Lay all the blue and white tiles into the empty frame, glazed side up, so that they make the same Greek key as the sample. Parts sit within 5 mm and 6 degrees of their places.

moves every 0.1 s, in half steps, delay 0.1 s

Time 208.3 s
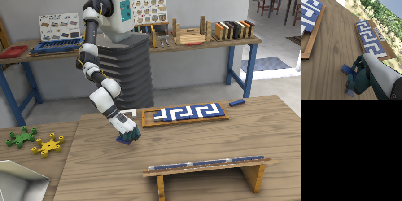C531 R464665443500600500589500454008t518530607i518562608m507545563r490543556l478541551e412606526

hold
hold
hold
hold
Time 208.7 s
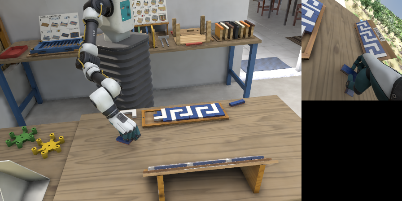C531 R464665443500600500589500454008t518530607i518562608m507545563r490543556l478541551e412606526

R515496523500516500500
R531492547500532500500
R543494566500544500500
R551496573500550500500t499512493
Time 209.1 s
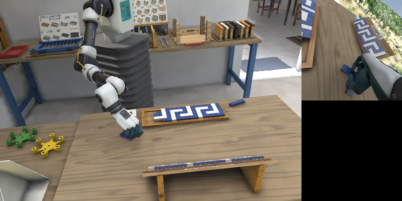C531 R468664449500600500580500440008t518530607i518562608m507545563r490543556l478541551e408610530

R554500578500556500500
R559504585500562500500
R562504590500566500500
R561506589500566500500
